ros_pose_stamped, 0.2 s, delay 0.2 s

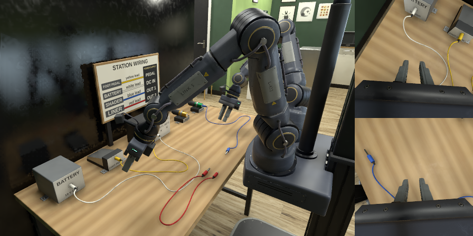R 385 -135 917, 17 42 -89, 93 -37 1, 24. L 427 510 976, 43 20 -88, 42 -91 0, 24. Base. Camera -54 914 1398, 53 -75 -39, -82 -57 -1
right_pose: {position: {x: 0.3846, y: -0.1350, z: 0.9170}, orientation: {x: -0.803, y: -0.548, z: -0.197, w: 0.130}}
right_gripper: {position: 0.0243}
left_pose: {position: {x: 0.4269, y: 0.5100, z: 0.9757}, orientation: {x: -0.947, y: -0.207, z: -0.241, w: 0.052}}
left_gripper: {position: 0.0243}
base: {forward: 0.0000, left: 0.0000, turn_left: 0.000}

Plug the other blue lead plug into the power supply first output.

right_pose: {position: {x: 0.3168, y: -0.0604, z: 0.9065}, orientation: {x: -0.690, y: -0.684, z: -0.168, w: 0.167}}
left_pose: {position: {x: 0.4269, y: 0.5101, z: 0.9755}, orientation: {x: -0.947, y: -0.207, z: -0.241, w: 0.052}}
base: {forward: 0.0002, left: 0.0000, turn_left: 0.001}
